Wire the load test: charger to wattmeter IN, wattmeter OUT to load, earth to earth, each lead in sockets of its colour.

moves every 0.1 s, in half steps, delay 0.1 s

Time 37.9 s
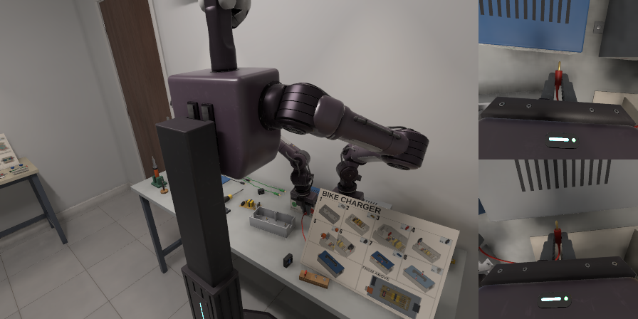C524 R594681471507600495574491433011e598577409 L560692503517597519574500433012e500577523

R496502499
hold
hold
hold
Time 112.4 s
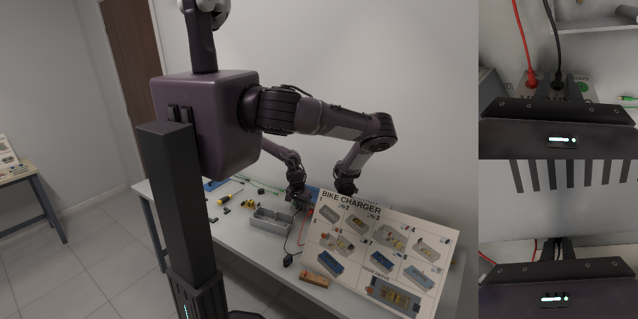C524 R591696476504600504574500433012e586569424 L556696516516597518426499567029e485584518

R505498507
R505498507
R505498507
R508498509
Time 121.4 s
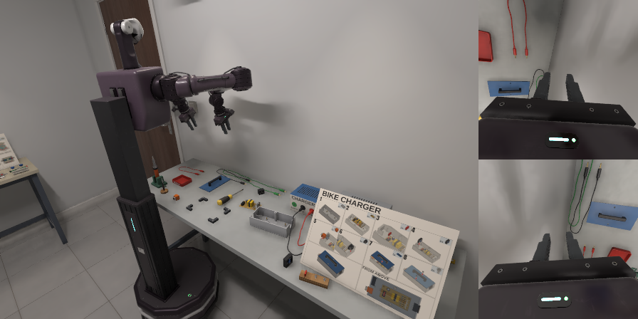C524 R469628634517594530450535421029e497543553 L411629675524593526550465579029e332531677

hold
hold
hold
hold
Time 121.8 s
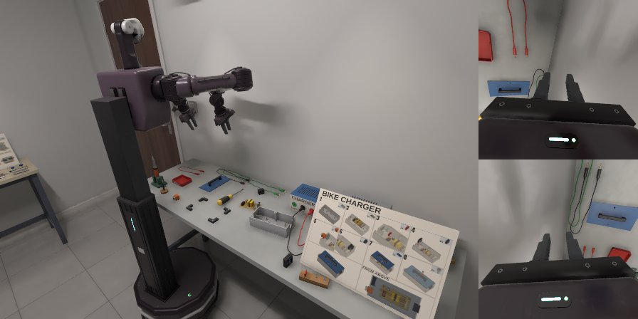C524 R470628633517594531450535421029e497543553 L412629674524593526550465579029e332531678

R493500502 L493500502500502500500
R478514504497500500500 L483510504505514504500
R458530509495502503500 L469520508509530511500
R436544516492502503500 L454530513513546516500
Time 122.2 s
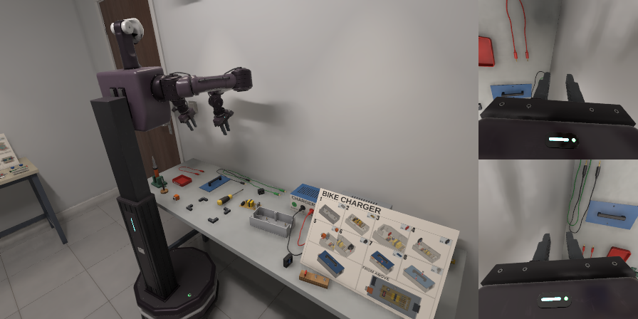C524 R467630634517594529449534421029e497543555 L409631675524593527557464574029e331531678

R422556520489502504500 L445536518513556519500
R415562522488502505500 L440540520514560520500
R414562521488504505500e457534595 L439542519516564522500e459522502
R415562519489504504500e450536592 L439542519516564522500e448540502
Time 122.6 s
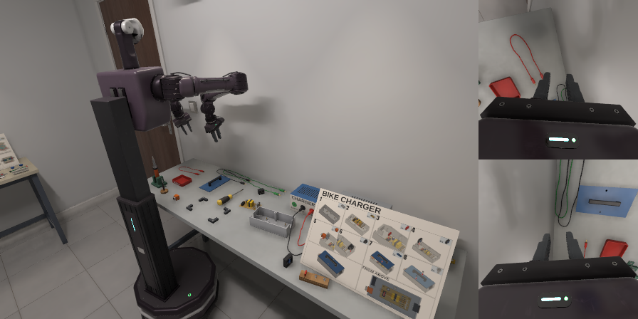C524 R450643639513597520446524419029e492549574 L398640679521594527587469539029e324532678

R416562520489502504500e445542582 L439542519516564522500e440546499
R416562520489502506500e439544574 L440540517516564522500e444540497
R416562520489504506500 L443540517514564523500e448540492
R418562519488504505500 L443540517514564523500e451536487
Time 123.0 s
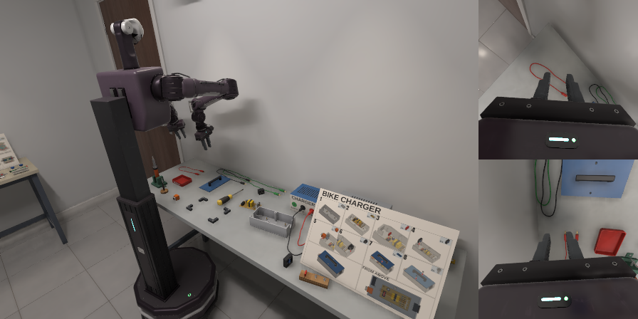C524 R431658645510599511444515419029e479558593 L385649684519594528598483489029e311541678

R418562519489502504500 L442542518514564523500e454532486
R421564519490502505500 L442542518514566523500e453530484
R426564518490502505500 L445538518513564522500e462522483
R443574511492502503500 L447540515512562523500e465524486
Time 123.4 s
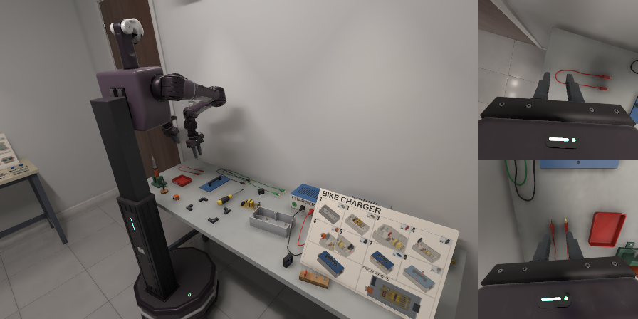C524 R413672650507600502441506419029e462569606 L371659689517594529582503443029e300548675

R464580506495502503500 L451536514510558522500e469526484
R486566504 L462526510507544517500e478520486
R498546499 L475518508506530511500
R504524495 L487508502503518505500
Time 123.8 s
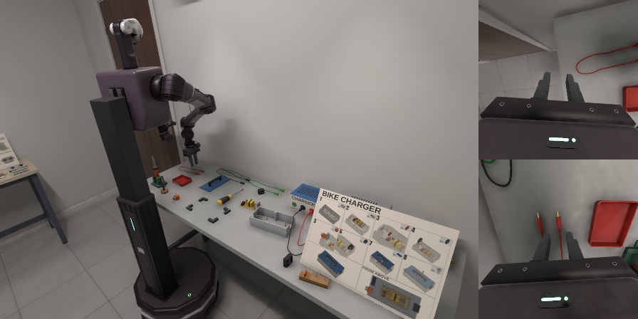C524 R406688652505600498441501420029e447578609 L361666692514595529554517417029e292553671

L497500497502506501500
hold
R501498498
hold
hold
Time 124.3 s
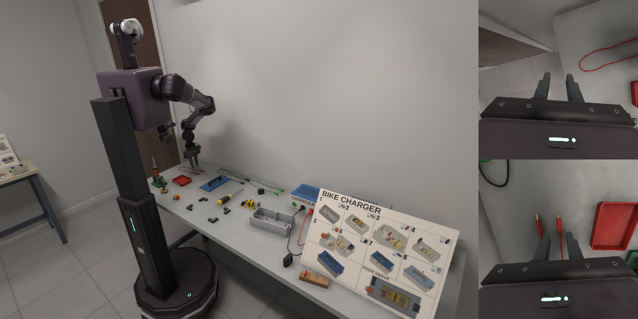C524 R406690652505600498441502420029e446580608 L360667692514594530549519415029e291553671

R501498496 L503498497
R502500494 L505498494
R504500495
L503498497
hold
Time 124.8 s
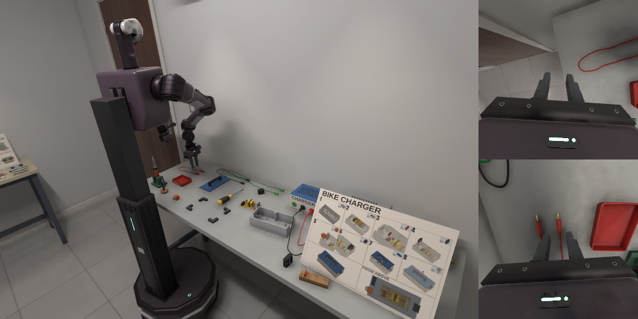C524 R407691651505600498441502420029e446580608 L361667692514594530549519415029e292553671

hold
R501522496
R502546494499498502500
R502554494
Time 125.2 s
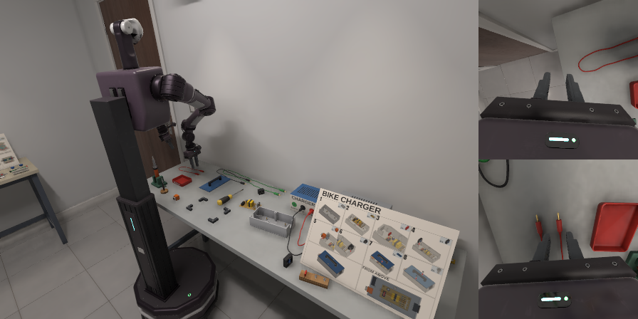C524 R407693651505600498441502420029e445581608 L361667692514594530549519415029e292553671

R501550496
R502540494
R501524496500500500471
R501510498
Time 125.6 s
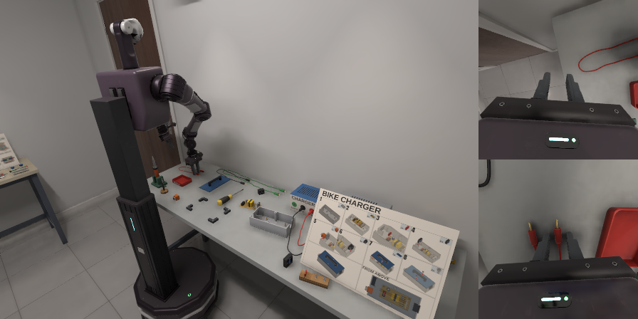C524 R407704651505600497441500419029e439587606 L361667692514594530549519415029e292553671

hold
hold
hold
hold
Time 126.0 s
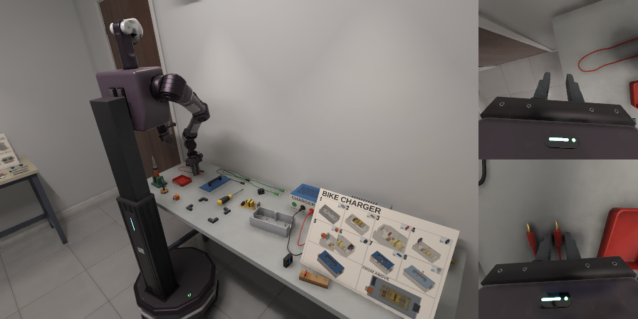C524 R407705650504600497441500419015e437588606 L361667692514594530549519415029e292553671

R503498497 L504500495499502502500
R501478493 L520502486498512506500
R496452489 L541506474496524510500
R490428481500504500500 L564512460494536513500
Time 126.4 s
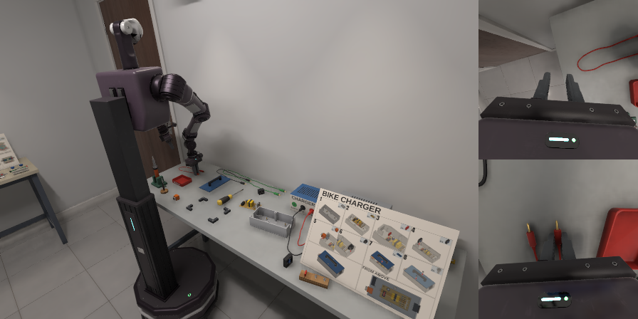C524 R407703650505600497441500419011e439587606 L363668691514595528545519413029e294553672

R485418466500510500500e550466503 L578516449493546515500
R472434444501526498500e539482494 L585516447491550516500
R456456425501544498500e526508483 L585518447490552515500
R451466418501550498500e515520479 L585518447490554512500
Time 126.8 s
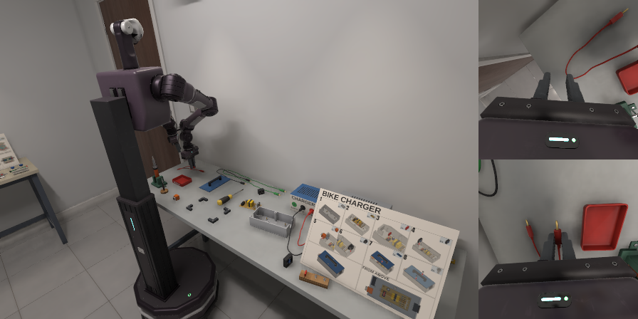C524 R403688643505600498433501425011e450581606 L379671682511598519512517402029e313556677

R456472422501546498500 L584516446488554511500
R464478440501536498500 L585516444489554509500
R476486458500524500500 L585520447488552508500
R490494478500512500500 L577528453488546505500
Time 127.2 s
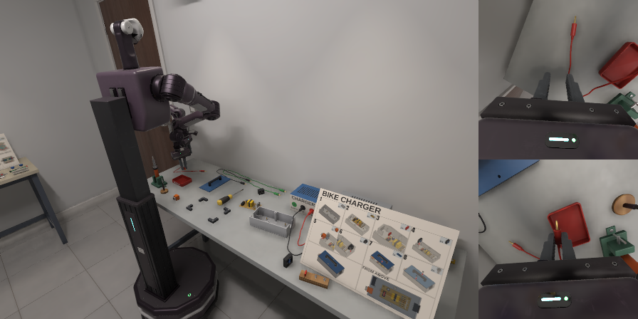C524 R393682628505600498412503452011e452586601 L398676670507600506470508405029e336559677

R498498493500504500500 L567534460490538502500
L538538475496524502500
L512536489
L501520496498502499500
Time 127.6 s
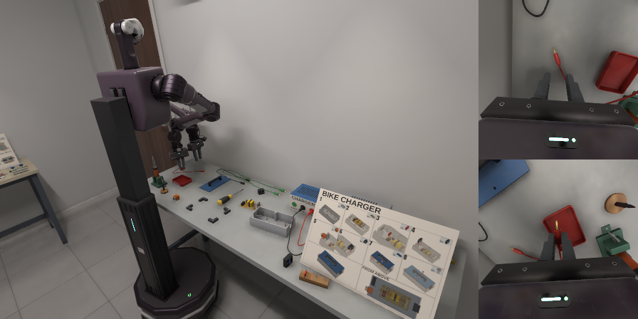C524 R392681625505600497410503457011e452587601 L412684661504600498444500417029e353565670

L498504499
hold
hold
R495498488 L500514497502484501500
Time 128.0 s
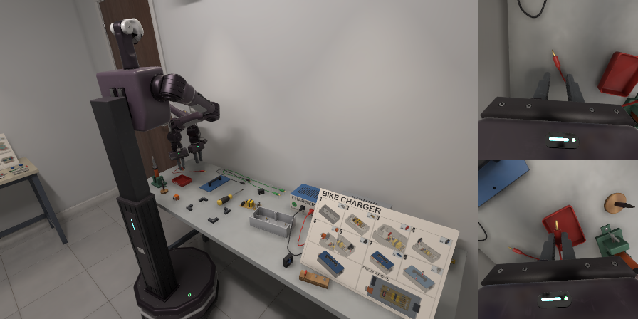C524 R391681625505600497410503457011e452587601 L412686661504600497443500418029e354567669

R490498478 L503532497502468501500
R488500477 L504544495500454500500
R490500481 L503552497501446498500
L500554497501458498500
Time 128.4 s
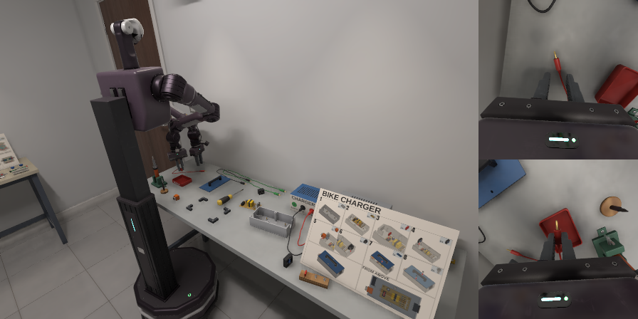C524 R390681622505600497410503457011e452588600 L413693661504600498462500407029e355573667

R498498496 L503548497500478500500
L504536498500490500500
L501524498501498498471
L498512499
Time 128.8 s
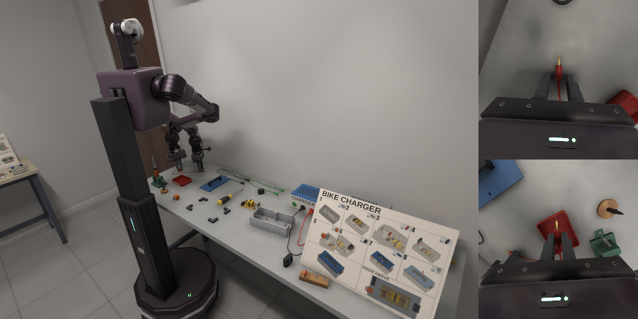C524 R389681621505600497410503457011e452588600 L413704661505600499483500401029e357582661

hold
L498500499500500500500
hold
hold
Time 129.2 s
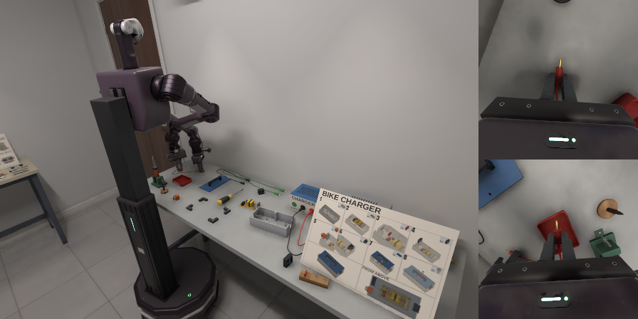C524 R389681621505600497410503457011e452588600 L413705661505600499483500401012e357583660

R498496499 L497496500
R493474502e499472523 L490480502
R488448505e496444541 L483460504
R484424510500498500500e492424552 L474440506
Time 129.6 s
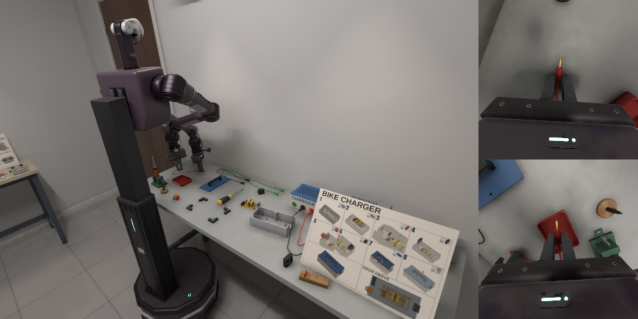C524 R389679621504600497410503457011e451586602 L413704661505600499483500401012e355582662

R487408512500492500500e492408552 L468424507
R510412513501472498500e511414533 L465416507
R538424514504450498500e535430509 L464414508
R556444514507438498500e552444492 L465414507
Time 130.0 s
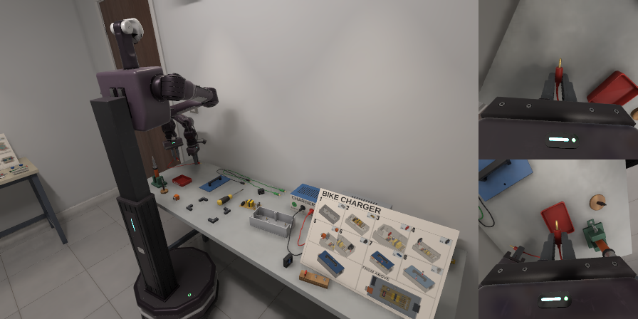C524 R388660624505600499415504448011e451568612 L406688663506600499483500401012e345571671

R565458514508434497500e554448483 L468412507e457440526
R568466513507434495500e552448479 L469412505502494501500
R565466514507434492500 L473414503503484500500
R565466514505434491500 L487420500504468495500
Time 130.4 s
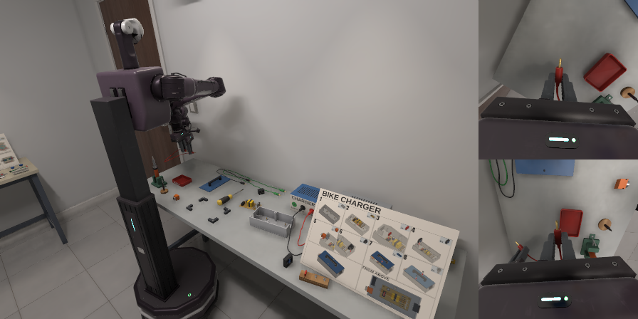C524 R401650628506600507450509414011e463555609 L399669665506600500485501401012e334558677

R565464514505434488500 L501426496505452491500
R565464514505434488500 L511434494506446490500
R568466513505432488500 L515440492506444490500
R568466513506434487500e543454453 L516442490505442485500
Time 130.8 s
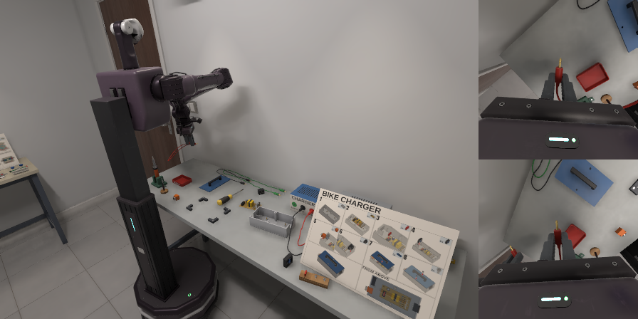C524 R416642632509599514500515401011e474544601 L398652665511599506518504402012e326552679

R566464512506434484500e540456450 L516442490503442484500
R565464514504434483500e539460446 L516442490503444484500
R562466514504434483500e531460445 L515444492502446483500
R560468513503438481500e530466444 L512448492502448483500e509480502
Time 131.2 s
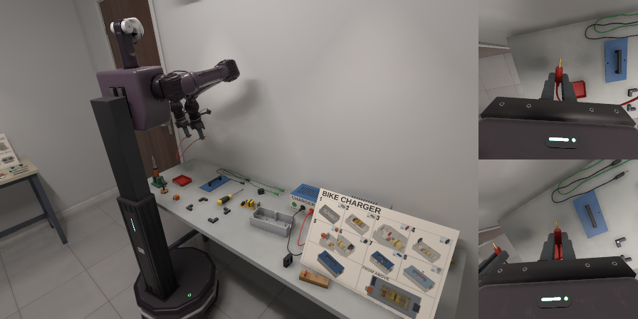C524 R431635635510597523550515415012e483535590 L402639664517597515558502419012e325549679

R556468511503442481500e526476446 L511452494500452484500e514464502
R545474509503454484500e518482458 L509462492500464487500e513466500
R532482506502468489500 L505474494501476490500e508474499
R514490502500484494500 L501486498500488494500e507482501
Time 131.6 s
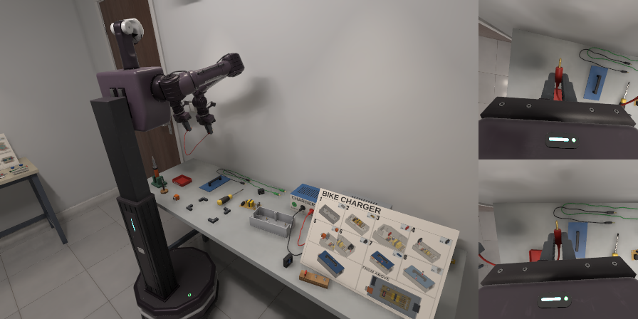C524 R443628638511595530582508444012e488528578 L404629662522595523582494444012e326543679

R502496501 L498496499e504496501
hold
hold
hold
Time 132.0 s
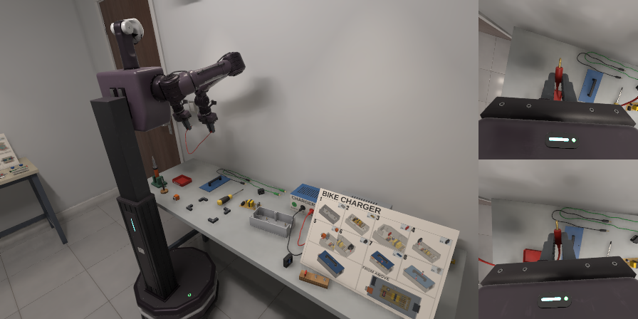C524 R445627638511595530586506450012e489527576 L405627662523594524585492448012e327541679

hold
R498500496
R495500496 L497498497
hold
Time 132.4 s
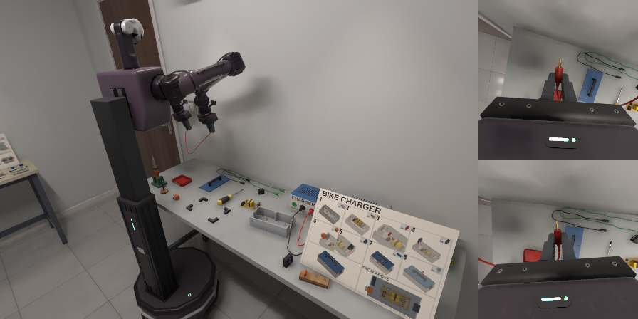C524 R445627638512595531586506450012e489527576 L405627662523594524585492448012e327541679

hold
hold
hold
B500499500
B499496499
